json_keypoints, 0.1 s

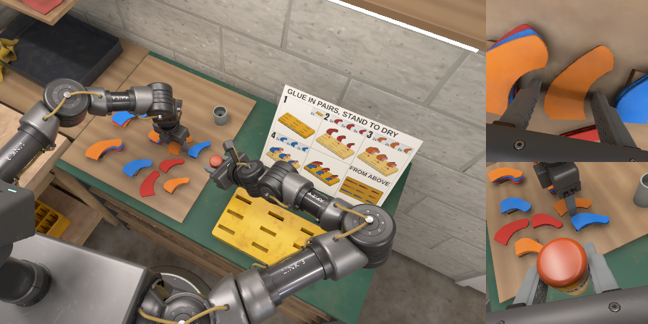R 499 -147 158, 33 69 -64, 90 -43 0, 39. L 593 35 22, 0 0 -100, -22 -98 0, 59. Base. Camera 75 -356 1116, 43 12 -90, 29 -96 1
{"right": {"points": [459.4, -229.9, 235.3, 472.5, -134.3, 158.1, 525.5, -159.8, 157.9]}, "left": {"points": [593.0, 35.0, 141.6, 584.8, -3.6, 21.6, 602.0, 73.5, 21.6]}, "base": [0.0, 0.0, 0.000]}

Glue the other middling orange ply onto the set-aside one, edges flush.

{"right": {"points": [459.3, -229.9, 235.6, 476.9, -136.5, 158.4, 521.0, -157.6, 158.3]}, "left": {"points": [593.2, 34.8, 150.4, 585.0, -3.8, 30.4, 602.1, 73.3, 30.4]}}
